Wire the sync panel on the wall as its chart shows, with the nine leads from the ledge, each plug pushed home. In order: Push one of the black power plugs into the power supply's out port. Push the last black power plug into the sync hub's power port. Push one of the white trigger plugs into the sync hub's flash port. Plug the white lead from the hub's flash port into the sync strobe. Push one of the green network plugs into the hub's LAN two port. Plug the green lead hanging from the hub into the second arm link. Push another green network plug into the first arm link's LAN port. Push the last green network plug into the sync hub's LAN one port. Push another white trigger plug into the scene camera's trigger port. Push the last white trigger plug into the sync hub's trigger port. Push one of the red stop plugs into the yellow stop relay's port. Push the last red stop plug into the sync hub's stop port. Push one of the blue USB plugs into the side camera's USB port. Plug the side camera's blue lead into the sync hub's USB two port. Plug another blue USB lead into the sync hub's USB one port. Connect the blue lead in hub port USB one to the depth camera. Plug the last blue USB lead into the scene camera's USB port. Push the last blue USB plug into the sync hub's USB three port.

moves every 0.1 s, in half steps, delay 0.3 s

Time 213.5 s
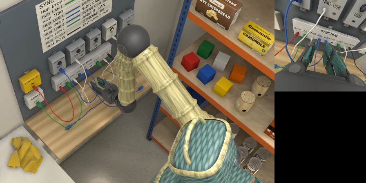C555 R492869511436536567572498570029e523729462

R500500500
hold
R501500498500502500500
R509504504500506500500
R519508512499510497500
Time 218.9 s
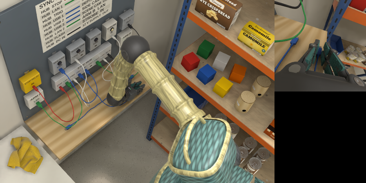C555 R548914545560545566574500433016e529771490

R468432494500468500500e483432461
R464430493501466498500e486432460
R460430493501464498500e493430463
R460430493500464500500e500432466
R460430493500464500500
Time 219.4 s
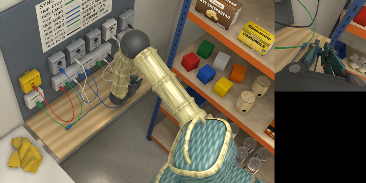C555 R542900544544545578587500451016e527757484

R461432491500464500500
R459434490500464500500
R459436490500464500500
R460438493502464501500
R459440495502464501500
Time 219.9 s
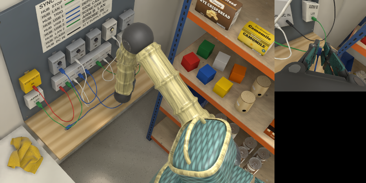C555 R532881542516545588599499483016e528738474

R456444498500462500500
R454446502500462500500
R453448505499464502500
R451450509499464502500
R449452515500464500500
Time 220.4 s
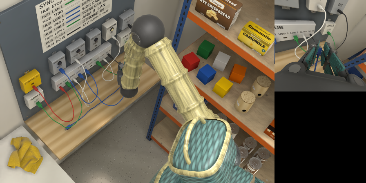C555 R521867540488545589599499513016e535723469

R446452522500462500500
R445454526500462500500
R446456528500464500500
R450460528499468502500
R458466526499472502500
